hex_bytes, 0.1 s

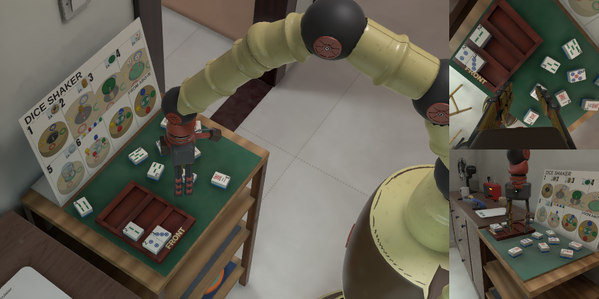R -52 1320 914, -1 100 0, -20 0 98, 54. Camera 1396, 3 79 61, 100 -4 0

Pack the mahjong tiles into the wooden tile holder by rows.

7B885580880980161F96D
